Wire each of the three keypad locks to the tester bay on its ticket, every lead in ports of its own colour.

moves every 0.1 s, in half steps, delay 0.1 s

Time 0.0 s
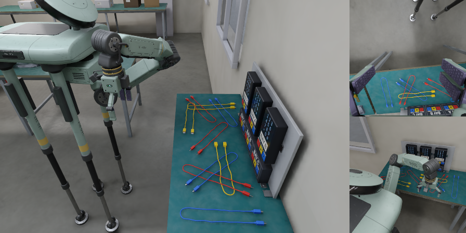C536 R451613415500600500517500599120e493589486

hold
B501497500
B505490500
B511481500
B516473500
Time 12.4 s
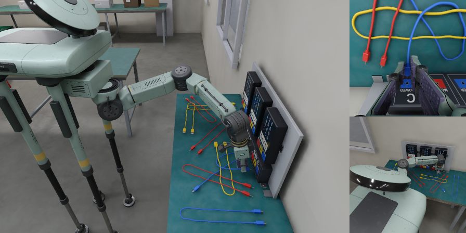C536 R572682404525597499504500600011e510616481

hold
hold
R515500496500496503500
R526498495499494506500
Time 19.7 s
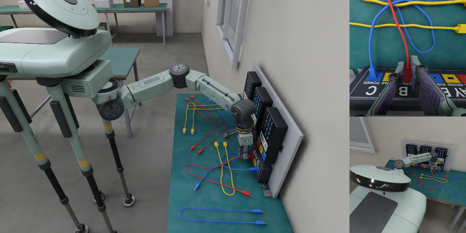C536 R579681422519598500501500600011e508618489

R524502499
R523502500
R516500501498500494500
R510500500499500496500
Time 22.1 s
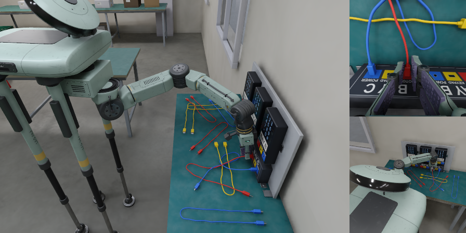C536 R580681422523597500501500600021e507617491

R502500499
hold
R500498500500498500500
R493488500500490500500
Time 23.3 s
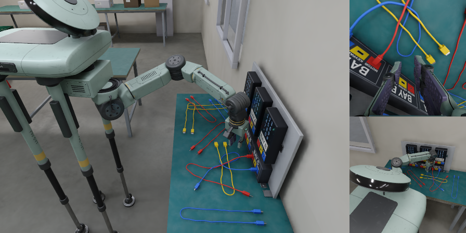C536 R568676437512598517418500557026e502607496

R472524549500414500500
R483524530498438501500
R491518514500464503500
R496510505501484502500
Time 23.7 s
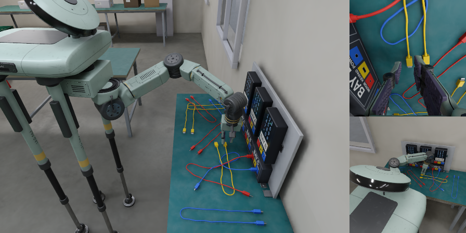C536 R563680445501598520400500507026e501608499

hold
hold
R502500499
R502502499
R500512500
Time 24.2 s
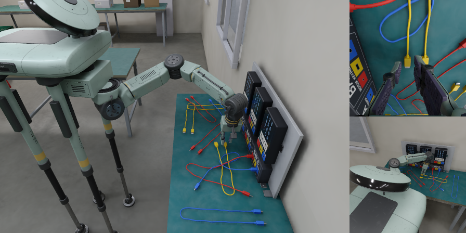C536 R562681446500598521400499503026e501609498

R500524500500502500500e503508500
R500532500e503510500
R500532500e503510500
R500526500
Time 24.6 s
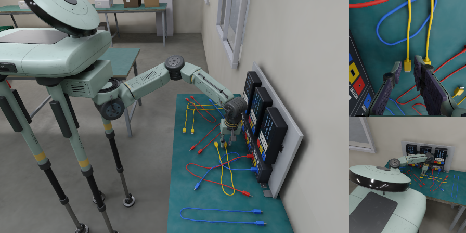C536 R562686446500598521400499503026e502610498

R500516500500500500474
hold
R500502500
hold
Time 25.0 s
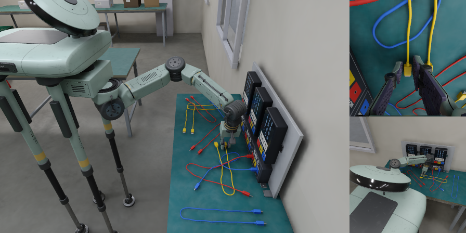C536 R562689446500598521400499503016e502612498

hold
hold
hold
hold
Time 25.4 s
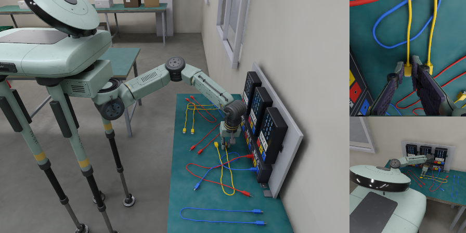C536 R562689446500598521400499503015e502612498

R500498500
R500488500500506500500
R500472497500516500500
R502454483500540500500
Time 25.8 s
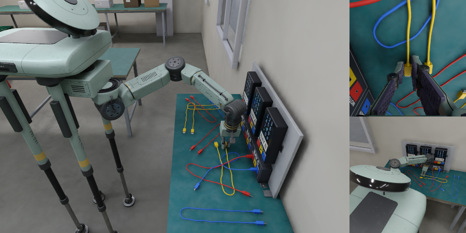C536 R562686446501598521400499508015e502611499

R502444466502564499500e494472495
R504444445502582499500e499476486
R505446426502590499500e510502483
R508456417502592499500e516518481
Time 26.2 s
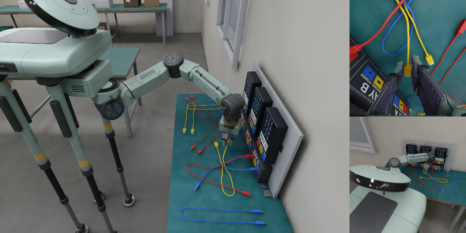C536 R563675435512598518419500558015e502607496

R512472416500592497500e516516478
R517492415500594497500e516516475
R520512423500590497500e518524477
R527534440500584497500e518538484
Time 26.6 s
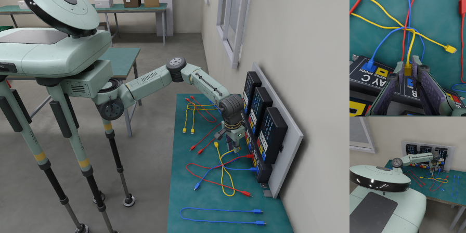C536 R566672418522597507471500596015e506611491

R531550462500568497500e514542492
R532546483499542498500
R525530494
R514514499
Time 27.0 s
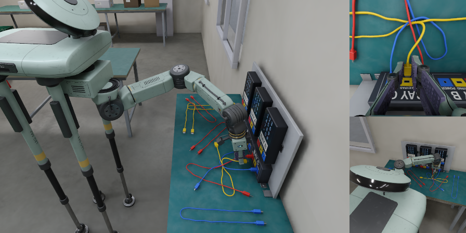C536 R572680413524597499504500600015e508617489

R504504499
R501500502500500500500
hold
hold
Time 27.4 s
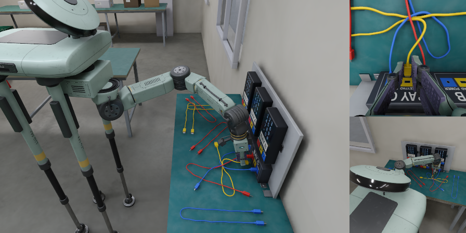C536 R573681413524597499504500600015e508619489

R512498499501496504500
R523496498500494510500
R525498496
R518500497
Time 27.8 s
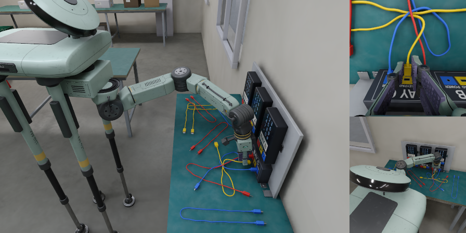C536 R576680412520598499502500600015e509619486

R514500499
R520500500
R523500500500500497500
R524502499500500493500
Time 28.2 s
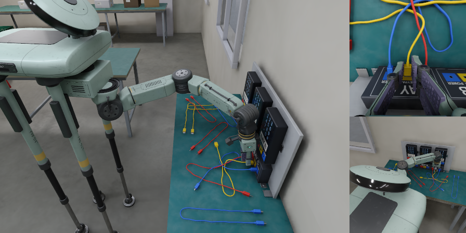C536 R579680412519598499502500600015e511621483

R523502500
hold
R511500502499498496500
R503500500499498498500e498490501
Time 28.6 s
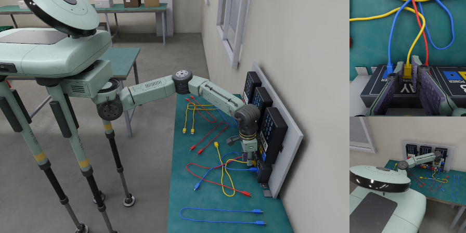C536 R580681412520598500502500600015e511621482

R498500501e498490504
R496498501500500500500
hold
R496498501
hold
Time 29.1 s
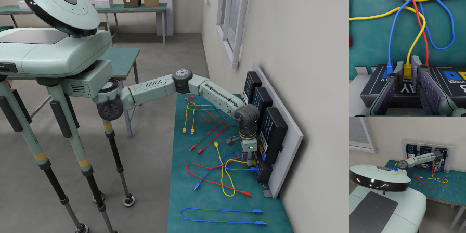C536 R580681412521598499502500600015e511620483

hold
R500498500500500500500
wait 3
R498498501500500500510
R497498502
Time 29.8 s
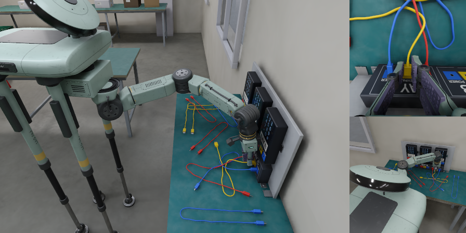C536 R580681412520598500502500600015e511620483

hold
R498500501
hold
hold
R497496500
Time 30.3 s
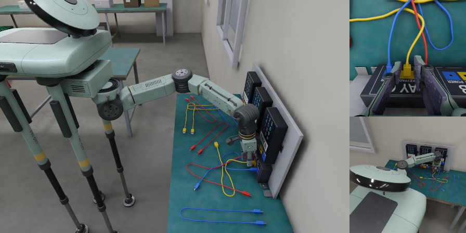C536 R579680412521598500502500600025e511620483

R489482498
R480468490
R470458467
R469462436501502502497e504476462
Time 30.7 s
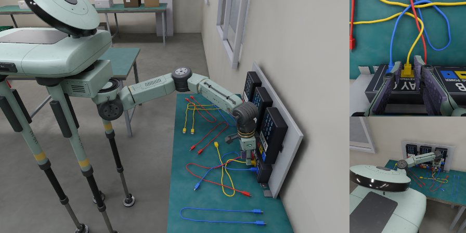C536 R577677412521598499501500600025e510618484

R475478399501504502500e513484428
R481496374500504500500e520498400
R485510364500504500500e518510384
R490516363e511516377
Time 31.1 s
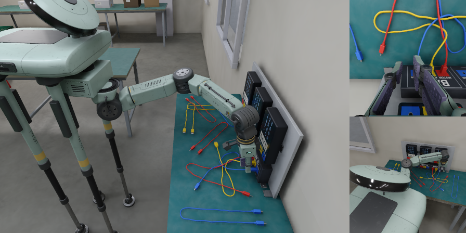C536 R572672393520598499503500600022e513615470

R493522360499504498500e503520370
R497524365499504498500e493524370
R499524378499504498500e485526374
R500526400e480526393
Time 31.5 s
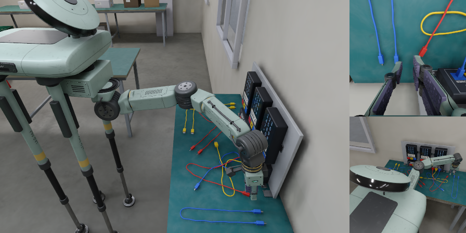C536 R570676362520598499506500600022e512620437

R504524435499502498500e482520426
R506518468
R504510489
R500504497
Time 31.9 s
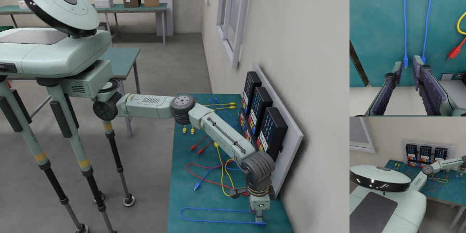C536 R571681350520598499507500600022e509624426

hold
hold
R502512499
R502526499
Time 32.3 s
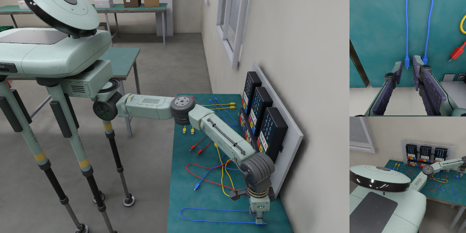C536 R571681350520598498507500600022e510624427

R500536497
R502534499500498500500
R502526499
R500516500500500500478
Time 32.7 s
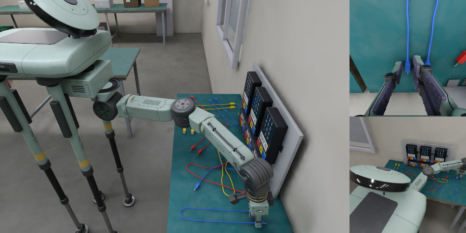C536 R571688349520598498507500600022e510628426

hold
hold
R500500500
hold
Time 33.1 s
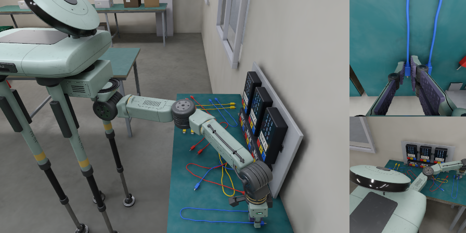C536 R571689349520598498507500600012e510628426

hold
hold
hold
R500498503
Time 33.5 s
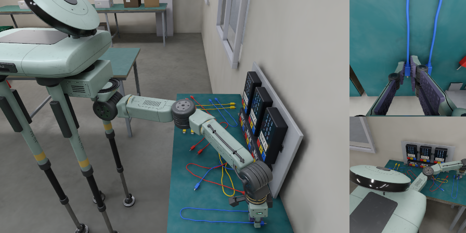C536 R571689349520598498507500600011e510628426

R500486513
R500474530
R499462568e520470580
R498460604500498500500e520458620
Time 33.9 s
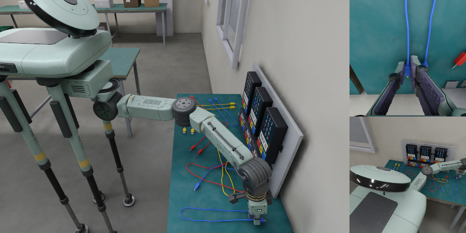C536 R571685353520598498507500600011e512625434

R498460634
R495464644500498500500
R495470646e494472642
R495474651e481472639
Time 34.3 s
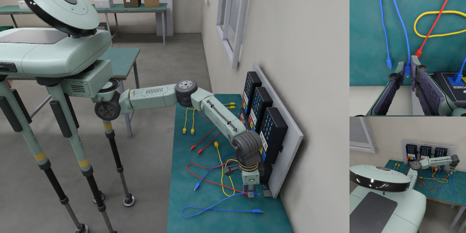C536 R570678380522598498506501600011e514618465

R497478650501498502500e473482630
R497484647e465488621
R500494647502498499500e455492621
R503502645e453500610
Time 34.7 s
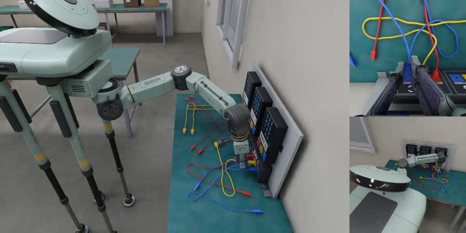C536 R569674410522598498505500600011e507614491

R509520633e457512592
R517534612e464518569
R524536572
R525530534
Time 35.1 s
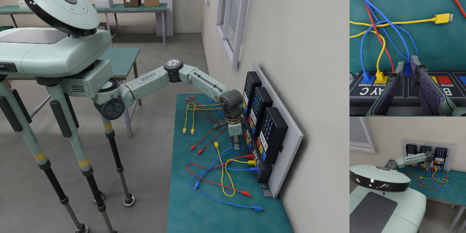C536 R571677434523597498505500600011e500616505

R516516508
R506506501
hold
hold
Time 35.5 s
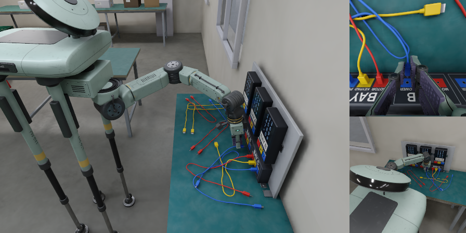C536 R574681438523597499505500600011e500619506

R513500498500496503500
R522498496499496506500
R522500496
R516500498
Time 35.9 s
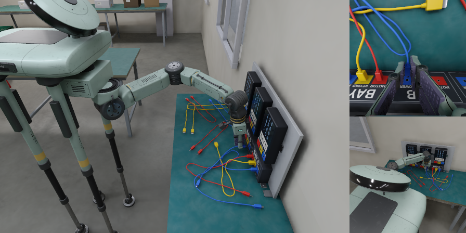C536 R577681438520598499503501600011e502620503

R517498500502498499500
R522498499
R524500499500500497500
R526502501500500493500
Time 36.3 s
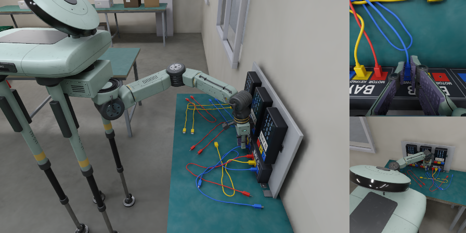C536 R580681438519598500502500600011e503620501

R523502500
hold
R510500500499500496500
R503500500499500498500e498492501
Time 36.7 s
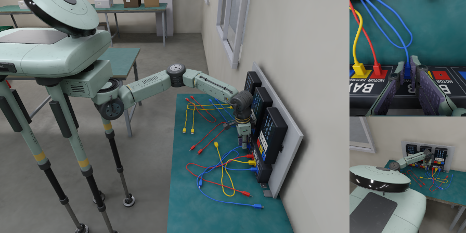C536 R581681438520598500502500600011e504621500

R500500500
R497498500
hold
R497498500500500500500
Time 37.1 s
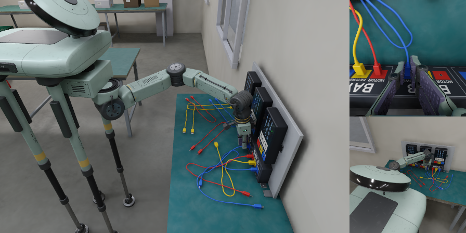C536 R581681438520598499502500600011e503620501

hold
hold
R500500500
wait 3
R498500501500500500510
hold
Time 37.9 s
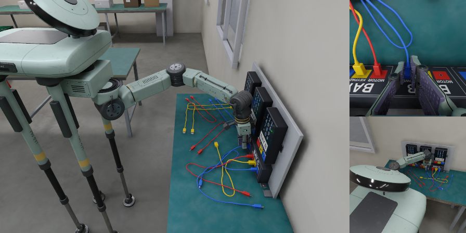C536 R581681438520598499502500600011e503620500

R497500500
hold
hold
hold
R497494502500498500500
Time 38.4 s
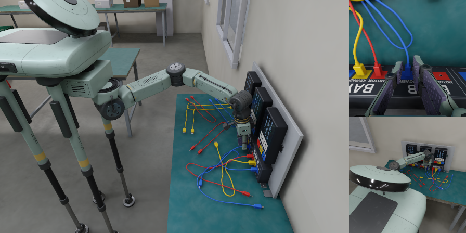C536 R581681438520598499502500600021e503620501

R489480506500494500500
R480466523500480500500
R468458554500456500500
R463460588500436500500e459458546
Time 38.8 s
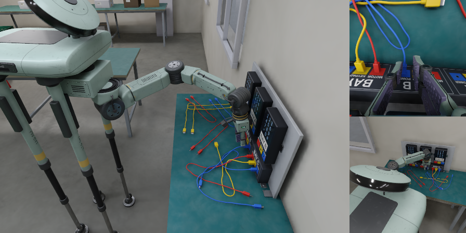C536 R578676441521598502492500600021e502618502

R465470614500426500500e451464554
R471484629500426503500e448472554
R474496639500428503500
R475502641501432502500
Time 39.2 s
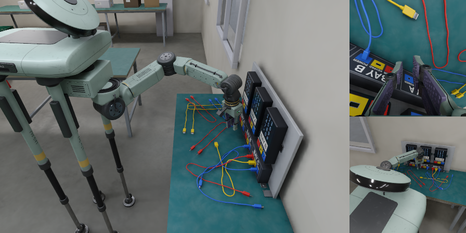C536 R570671468516598512439500579021e489610516

R476506635500438500500e450496547
R478510641500438500500e450492543
R479512638501440502500
R479514643501438502500
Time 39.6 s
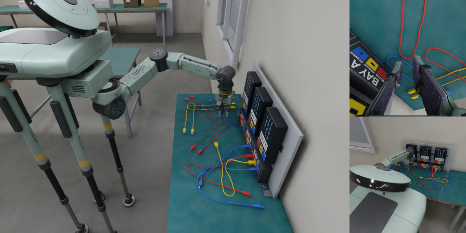C536 R566673497509598518411500545021e479610525

R480516640501440502500e466508528
R479518643503438500500e470506523
R480518637503440500500e476510518
R482520633502438499500e486518515
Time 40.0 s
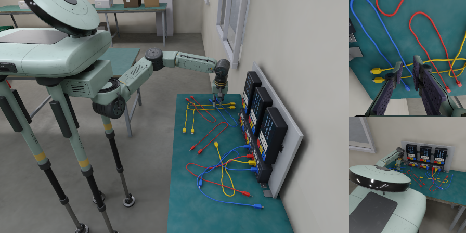C536 R562676522501598520400500508021e474611530

R483520625500440500500e494520509
R485520604501450502500e502520503
R490518570503472500500e502516503
R495514536502490499500e500506503
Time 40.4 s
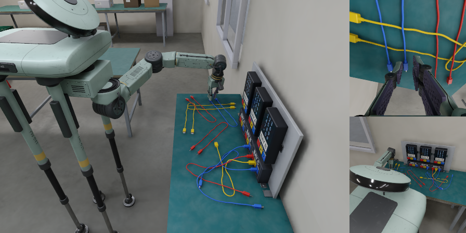C536 R558680547493598519405499469021e472616532

R499506516e498502501
hold
hold
hold
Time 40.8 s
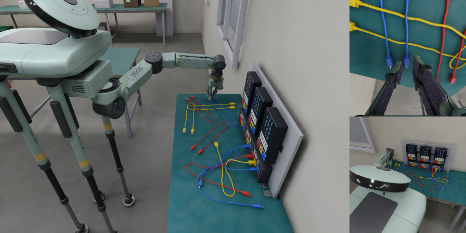C536 R558681549493598519405500468021e472617532

hold
R502512499
R503524498
R503532498
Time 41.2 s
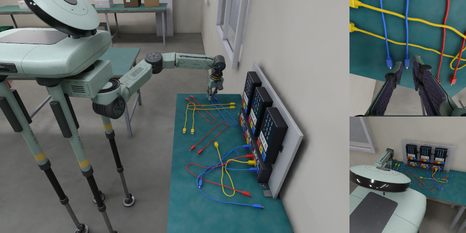C536 R558683549493598519405500468021e473618532

R502532499
R502526499
R502516499500500500479
R500508500
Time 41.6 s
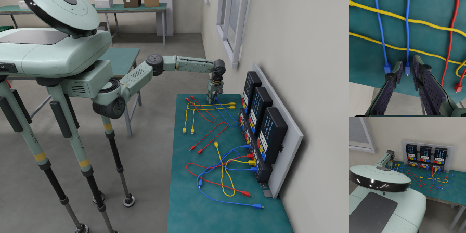C536 R559688549493598519405500468021e473621533

hold
hold
hold
hold
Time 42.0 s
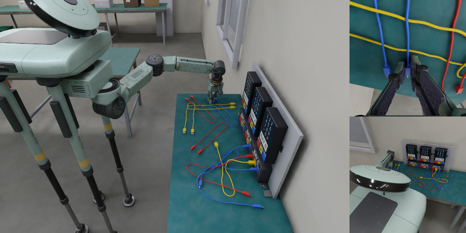C536 R559689549493598519405500468011e473621533

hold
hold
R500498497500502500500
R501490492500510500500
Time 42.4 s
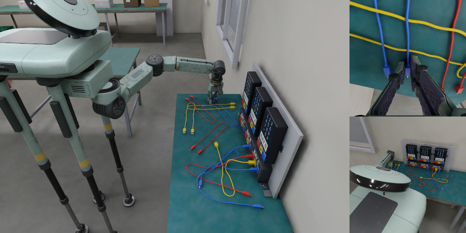C536 R559689549493598519405500469011e473621533

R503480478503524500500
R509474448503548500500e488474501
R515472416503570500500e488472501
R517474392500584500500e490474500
